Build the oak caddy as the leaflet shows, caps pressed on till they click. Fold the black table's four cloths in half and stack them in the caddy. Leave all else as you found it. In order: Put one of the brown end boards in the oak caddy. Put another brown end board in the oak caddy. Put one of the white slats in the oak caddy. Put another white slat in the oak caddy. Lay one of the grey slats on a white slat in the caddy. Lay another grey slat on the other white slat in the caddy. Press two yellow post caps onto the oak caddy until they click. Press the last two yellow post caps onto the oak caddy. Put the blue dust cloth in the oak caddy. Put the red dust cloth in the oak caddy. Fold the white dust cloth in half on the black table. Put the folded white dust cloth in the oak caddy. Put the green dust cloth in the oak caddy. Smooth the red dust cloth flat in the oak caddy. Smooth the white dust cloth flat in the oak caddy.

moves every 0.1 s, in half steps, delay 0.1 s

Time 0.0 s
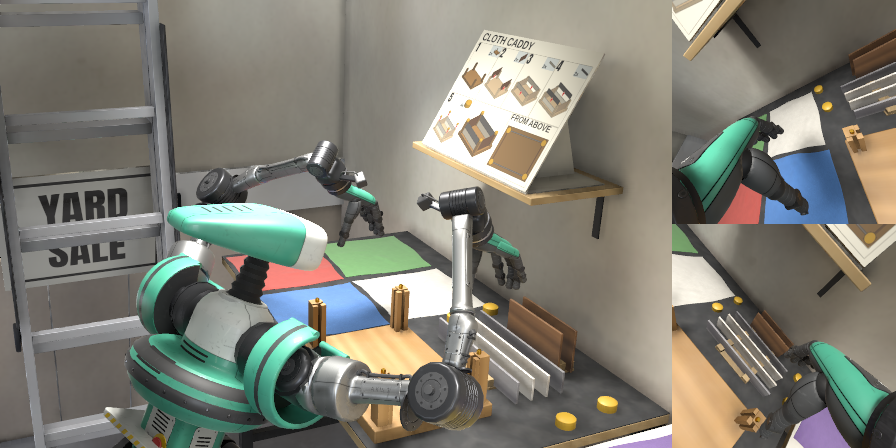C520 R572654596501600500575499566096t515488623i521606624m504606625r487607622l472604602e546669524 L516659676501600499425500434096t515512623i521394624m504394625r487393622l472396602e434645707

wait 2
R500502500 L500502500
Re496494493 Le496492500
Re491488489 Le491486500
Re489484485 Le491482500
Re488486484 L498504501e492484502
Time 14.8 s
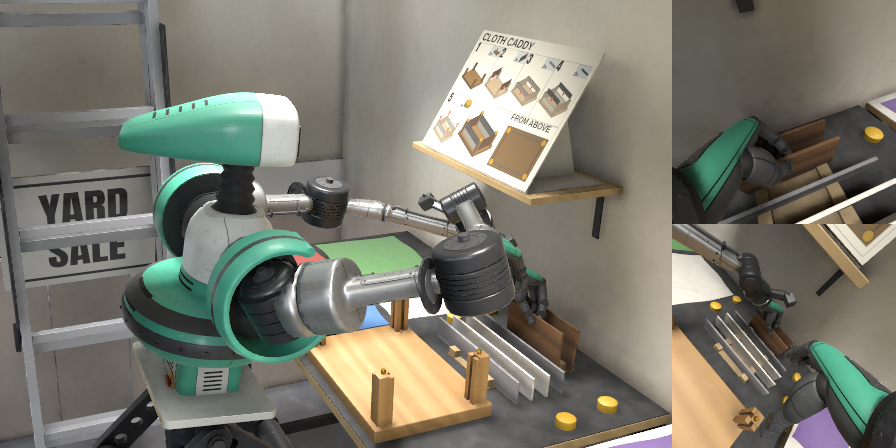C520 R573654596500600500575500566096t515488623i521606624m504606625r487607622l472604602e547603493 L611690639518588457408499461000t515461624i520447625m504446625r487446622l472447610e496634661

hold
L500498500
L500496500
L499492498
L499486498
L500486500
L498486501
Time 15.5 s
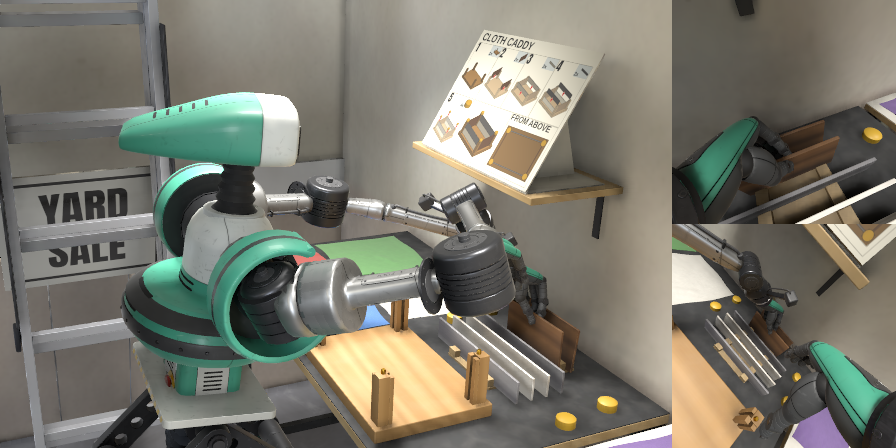C520 R573654596500600500575500566096t515488623i521606624m504606625r487607622l472604602e547603493 L611689639518588456408499461000t515461624i520447625m504446625r487446622l471447610e496634661

L498486501
L500486500
L500486500
L498486501
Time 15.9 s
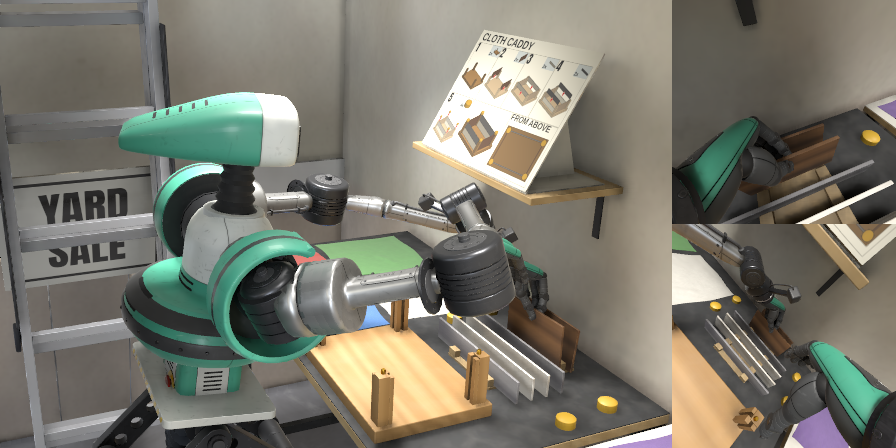C520 R573654596500600500575500566096t515488623i521606624m504606625r487607622l472604602e547603493 L611686639518588456408499461000t515461624i520446625m504446625r487447622l472448610e496633661

L498486501
L500488500t504463479i499524488m501508496
L500490500
hold
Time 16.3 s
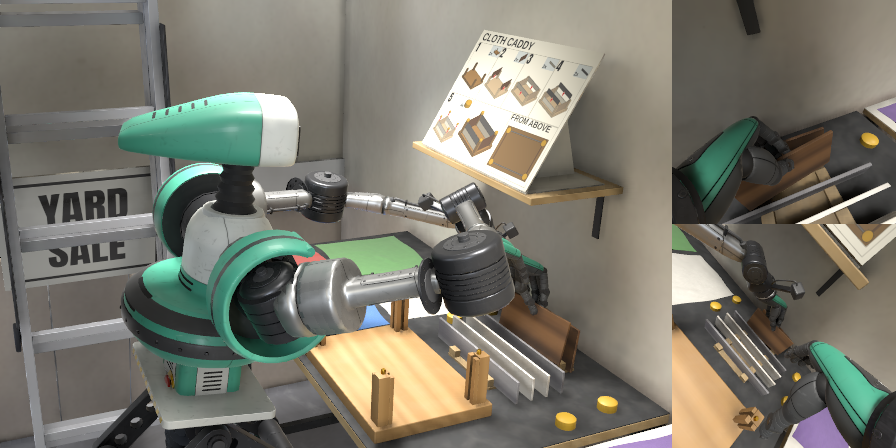C520 R572654596500600500575500566096t515488623i521606624m504606625r487607622l472604602e547603493 L611684639518588456408499460000t516460624i520444626m504447625r487450621l473450609e495631662

hold
hold
L497492499503502496500
L494484497504504491500
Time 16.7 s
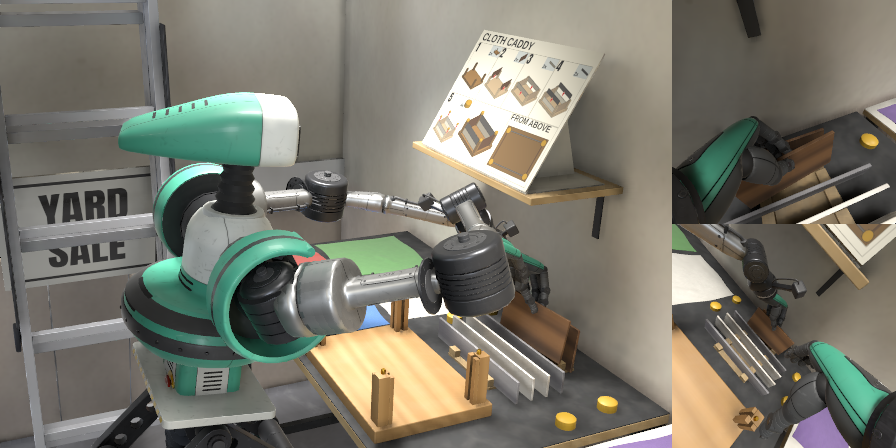C520 R572654596500600500575500566096t515488623i521606624m504606625r487607622l472604602e547603493 L610683639518588457408499460000t517460624i522444626m504447625r487449621l473450609e495631662

L489474497505508488500
L482468496507510484500t502463479i497525488
L471462498506512483500
L460460497506514485500e458478544
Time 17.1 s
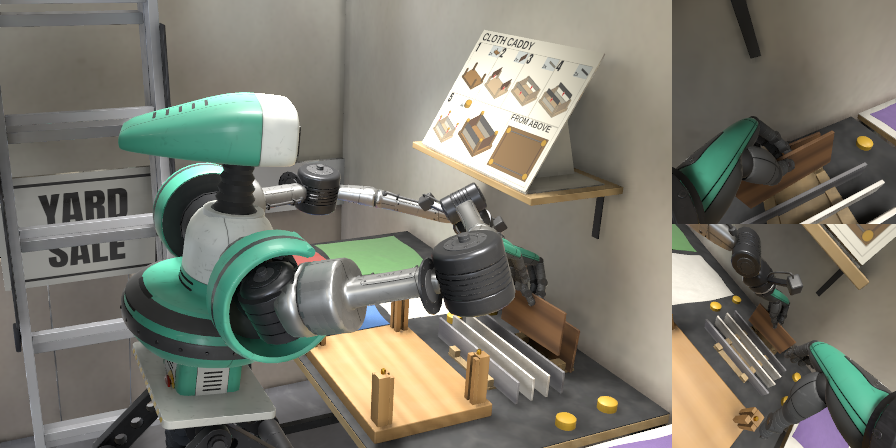C520 R573654596500600500575500566096t515488623i521606624m504606625r487607622l472604602e547603493 L608677639525588460407511466000t517460624i522444626m504447625r487449621l474450609e491629667

L449460499504512491500e449474544
L441466501501512497500e450482542
L438468505498514501500e448488538
L439470506497516504500
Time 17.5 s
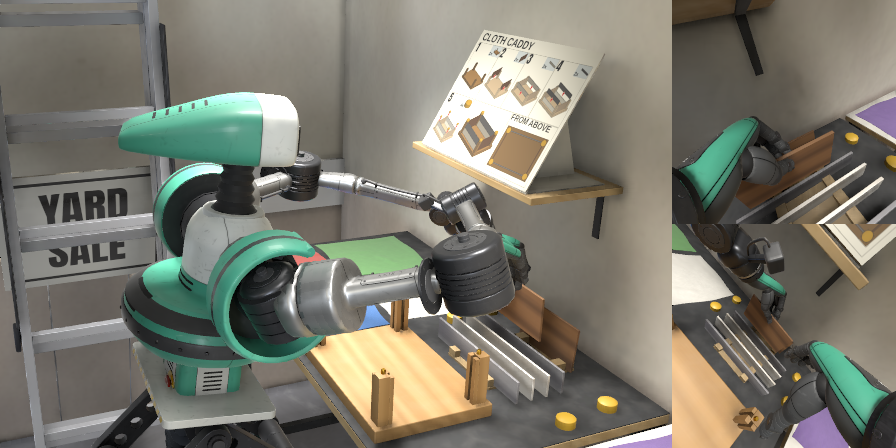C520 R572654596500600500575500566096t515488623i521606624m504606625r487607622l472604602e547603493 L596669639526588460405517475000t517460624i522444626m504447625r487449621l474450609e481624677

L443464509499516503500
L444464511499518503500
L445460512497520504500
L446460514498522505500
